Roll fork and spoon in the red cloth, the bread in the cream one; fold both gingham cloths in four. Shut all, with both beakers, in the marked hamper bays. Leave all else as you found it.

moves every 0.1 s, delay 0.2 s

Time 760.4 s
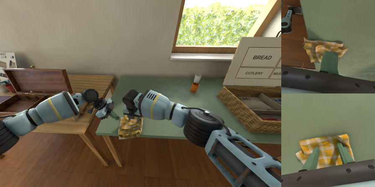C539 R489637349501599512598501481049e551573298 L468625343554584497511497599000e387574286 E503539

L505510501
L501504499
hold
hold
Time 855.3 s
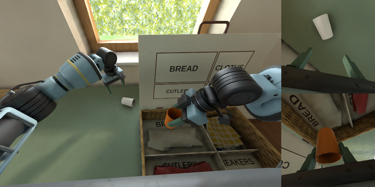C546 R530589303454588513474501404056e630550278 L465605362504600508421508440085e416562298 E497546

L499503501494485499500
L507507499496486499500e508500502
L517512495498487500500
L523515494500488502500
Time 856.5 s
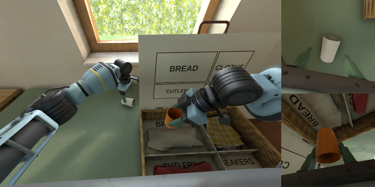C546 R530589303454588513474501404056e630550278 L482619358503600499468500405085e431568299 E497546

hold
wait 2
L500501500
L499504500
L499506499
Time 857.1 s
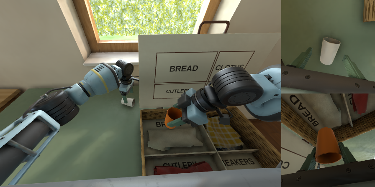C546 R530589303454588513474501404056e630550278 L483619358503600499468500405085e432569299 E497546

L500506499
L501505500501500500500
L500506500
L500506499
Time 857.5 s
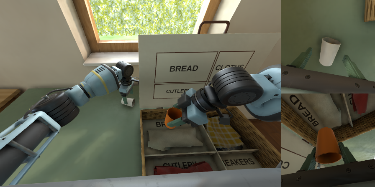C546 R530589303454588513474501404056e630550278 L483621358503600499468500405085e431570299 E497546

L500506499
L500506499
L500506500
L500505500
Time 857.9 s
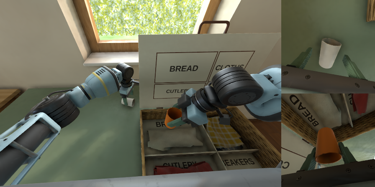C546 R530589303454588513474501404056e630550278 L483624358503600499468500405085e431571299 E497546

L500505499
L500505499
L500506500e500499500
L501506500
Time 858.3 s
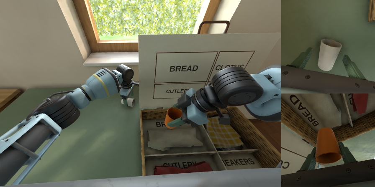C546 R530589303454588513474501404056e630550278 L483626357503600499468500405085e431572298 E497546

L500505500
L500506499
L500506499
L500506499
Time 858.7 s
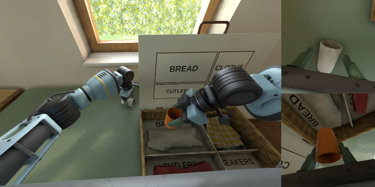C546 R530589303454588513474501404056e630550278 L483629357503600499468500405085e432573298 E497546

L500506500
L500506500
L500506499
L500505499
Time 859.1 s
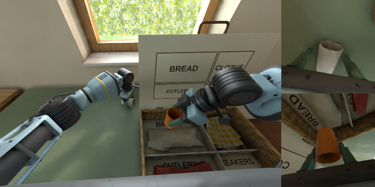C546 R530589303454588513474501404056e630550278 L483631357503600499468500405085e432574298 E497546

L500505500
L500505500
L500506499
hold
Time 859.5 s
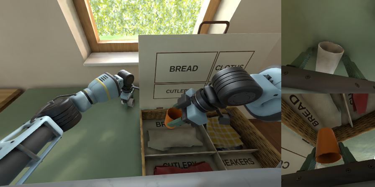C546 R530589303454588513474501404056e630550278 L483634357503600499468500405085e432575297 E497546

hold
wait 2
L500500500500501500497
hold
L500500500500500500497
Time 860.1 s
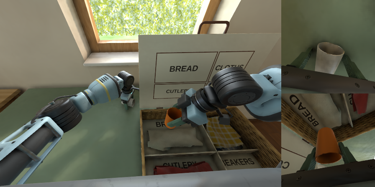C546 R530589303454588513474501404056e630550278 L483635357503600499468500405085e432576297 E497546

hold
L500500500500500500497
hold
L500500500500500500497
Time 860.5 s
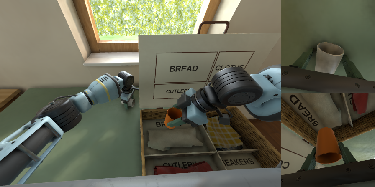C546 R530589303454588513474501404056e630550278 L483635357503600499468500405079e432576297 E497546

hold
L500500500500500500497
hold
L500500500500500500497
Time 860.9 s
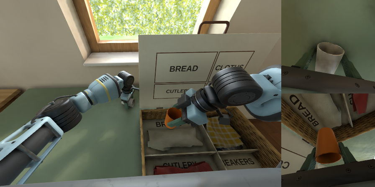C546 R530589303454588513474501404056e630550278 L483635357503600499468500405073e432576297 E497546

hold
L500500500500500500497
hold
L500500500500500500497
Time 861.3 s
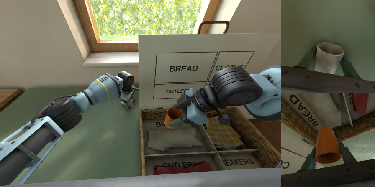C546 R530589303454588513474501404056e630550278 L483635357503600499468500405067e432576297 E497546

hold
L500500500500500500497
hold
L500500500500500500497
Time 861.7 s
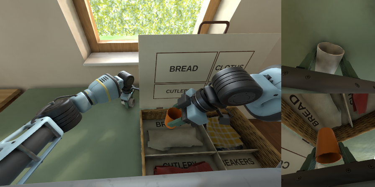C546 R530589303454588513474501404056e630550278 L483635357503600499468500405061e432576297 E497546

hold
L500500500500500500497
hold
L500500500500500500497
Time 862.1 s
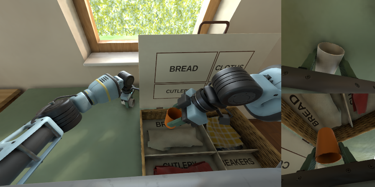C546 R530589303454588513474501404056e630550278 L483635357503600499468500405055e432576297 E497546

L500500500500500500497
L500500500500500500497
L500500500500500500497
L500500500500500500497
L499498500499500500497
L495493501499500499497
L491487503499500497497
L486483503498499495497
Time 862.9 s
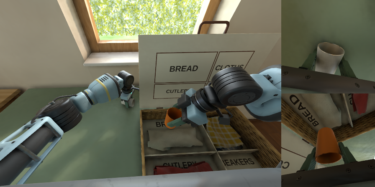C546 R530589303454588513474501404056e630550278 L483634357503600498467500405053e432576297 E497546

L483483501498498493497
L479486499497497491497
L478489497497496489497
L477490496497496488497
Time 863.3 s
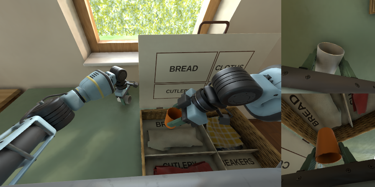C546 R530589303454588513474501404056e630550278 L476628357511599496469500405053e426574297 E497546

L477491495496496489497
L478491495496495489497e473501490
L481493493497495488497
L485496488498495487497
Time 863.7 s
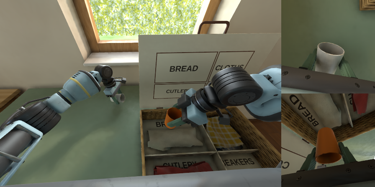C546 R530589303454588513474501404056e630550278 L466623356528596493475500403053e414576293 E497546

L488498484498496487497
L490497484498496487497
L490497484498495487497
L489497484498495487497
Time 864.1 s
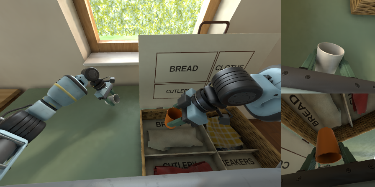C546 R530589303454588513474501404056e630550278 L460621350546588492482501402053e402579287 E497546

L489497484498495487497
L489497484498495486497
L489497484498495486497
L488497484498496487497
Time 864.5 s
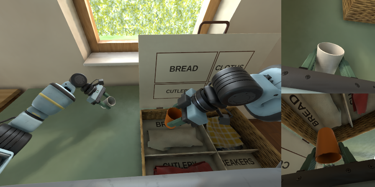C546 R530589303454588513474501404056e630550278 L455620344563577494490501401053e392585277 E497546

L490497485499496487497
L493498485499496487500
L497499486499496486497
L499499487500496486497
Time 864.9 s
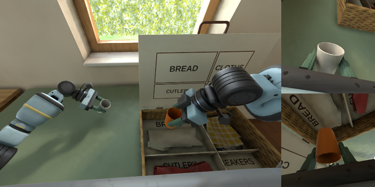C546 R530589303454588513474501404056e630550278 L451619337577563498496501400053e384589266 E497546

L500500487501496487497
L501500488501496487497
L500500487500496486500
L500500487500496486497
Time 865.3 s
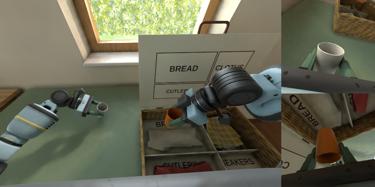C546 R530589303454588513474501404056e630550278 L450618331588547503503501400053e380594256 E497546

L500500487501497486497
L500500488501497486497e499510481
L500500489500496488497
L500499491500497490497
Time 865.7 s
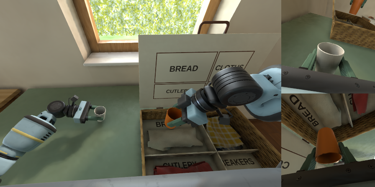C546 R530589303454588513474501404056e630550278 L450618326595530507508501400053e379599247 E497546

L500499493500498493500
L500500497
hold
hold
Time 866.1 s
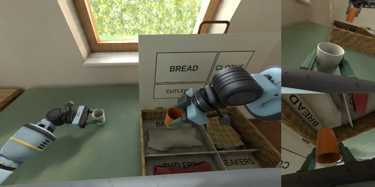C546 R530589303454588513474501404056e630550278 L450618322598515512512499401053e379602240 E497546

L500501500
L500502500
L500503500
L501504500
L501505500
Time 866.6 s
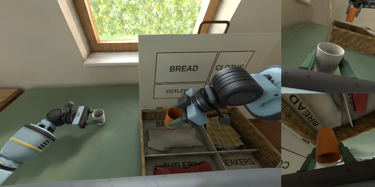C546 R530589303454588513474501404056e630550278 L450618322598514512512499401053e379603240 E497546

L500506500
L500506500501500500500
L500505500
L500505500
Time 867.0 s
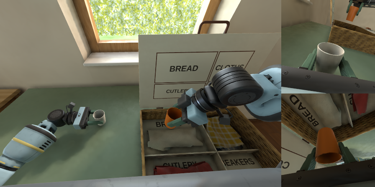C546 R530589303454588513474501404056e630550278 L450620322598514512512499401053e380603240 E497546

L500505500
L500506499
L500505500
L500505500
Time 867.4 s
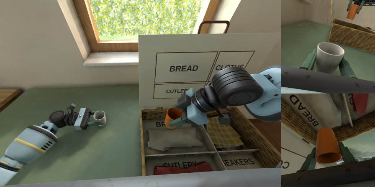C546 R530589303454588513474501404056e630550278 L450622322598514512512500401053e381604240 E497546

L500500500
hold
hold
hold
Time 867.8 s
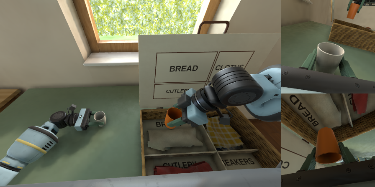C546 R530589303454588513474501404056e630550278 L450623322598514512512500401053e381605240 E497546

L500500500500500500497
L500500500500500500497
L500500500500500499508
hold
L500500500500501500500
hold
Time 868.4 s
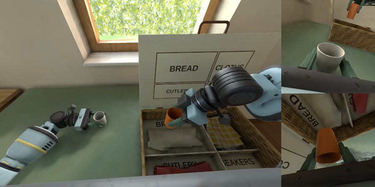C546 R530589303454588513474501404056e630550278 L450623322598514512512500401057e381605240 E497546

L500500500500500500508
hold
L500500500500500500518
hold
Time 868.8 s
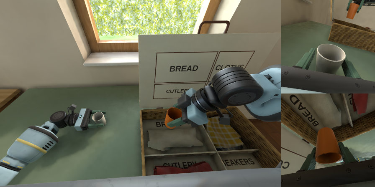C546 R530589303454588513474501404056e630550278 L450623322598514512512500401069e382605240 E497546

hold
hold
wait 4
L499499500500500504500
L498498500499500508500
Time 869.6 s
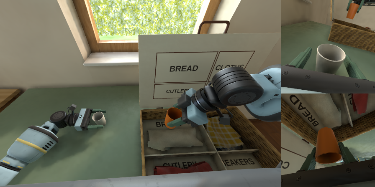C546 R530589303454588513474501404056e630550278 L450623322598514511512500401087e382605240 E497546

L497497500499499512500
L496497500498499515500
L496496499498500516500
L496496500498500516500
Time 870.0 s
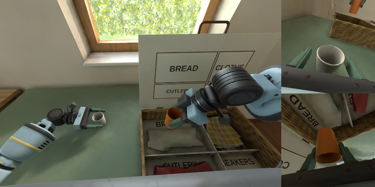C546 R530589303454588513474501404056e630550278 L449623322596527512512500401087e378601241 E497546

L496496500498500516500
L496496500498500516500
L497497499498501516500
L498498499498502516500
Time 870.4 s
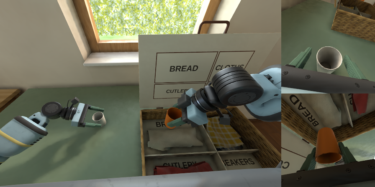C546 R530589303454588513474501404056e630550278 L447621322586550511512500401087e373593243 E497546

L499498500499502516500
L499498500499502516500
L498497500498502516500
L498497499498501516500
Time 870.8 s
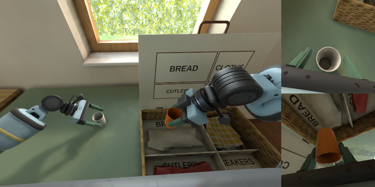C546 R530589303454588513474501404056e630550278 L447620322572569508510501401087e371587248 E497546

L498497500498501516500
L498497499498502516500
L497499500499502516500
L497500500499502516500
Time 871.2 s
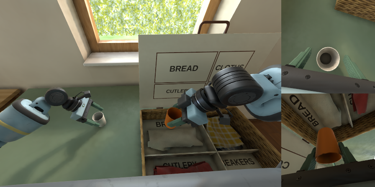C546 R530589303454588513474501404056e630550278 L446619321553584504508500400087e373584255 E497546

L497500499499502516500
L497500499499502516500
L497501500499502516500e510493518
L498500500499502516500
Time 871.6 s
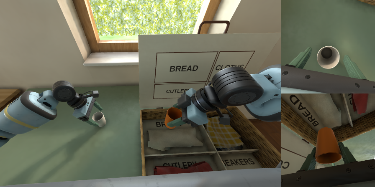C546 R530589303454588513474501404056e630550278 L444619321532595502505500400087e376581262 E497546

L498500500500502513500
L498500500500501510500
hold
L500500500500500502500
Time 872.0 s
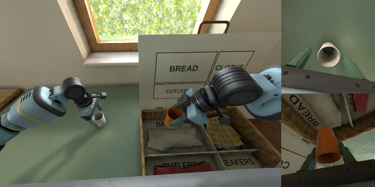C546 R530589303454588513474501404056e630550278 L443619321511599501503501400087e380579269 E497546

hold
hold
L500502499
L499505499
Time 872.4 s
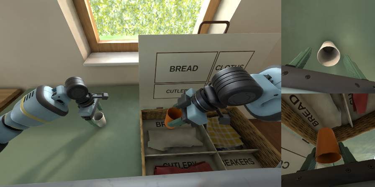C546 R530589303454588513474501404056e630550278 L443619321508600501503500400087e382579271 E497546

L498508499499501501500
L498510499
L499511498500500501500
L498511498500500501500
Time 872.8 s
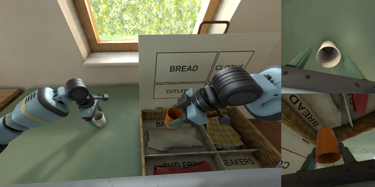C546 R530589303454588513474501404056e630550278 L443622321507600500502500400087e382580271 E497546

L498509499
L499507500500500501500
hold
hold
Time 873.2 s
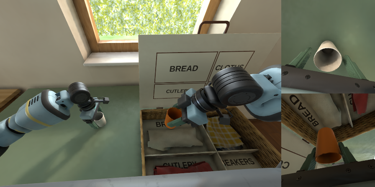C546 R530589303454588513474501404056e630550278 L442626320506600500502500400087e382581270 E497546

hold
L500500500500500500497
L500500500500500500497
L500500500500500500497
hold
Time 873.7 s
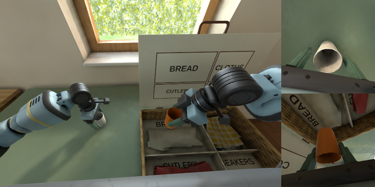C546 R530589303454588513474501404056e630550278 L442627320505600500502500400087e382582270 E497546

L500500500500500500497
hold
L500500500500500500497
hold
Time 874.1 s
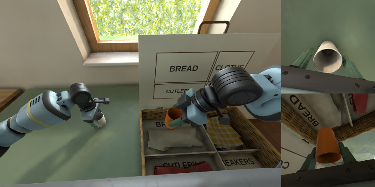C546 R530589303454588513474501404056e630550278 L442627320505600500502500400078e382582270 E497546

L500500500500500500497
hold
L500500500500500500497
hold
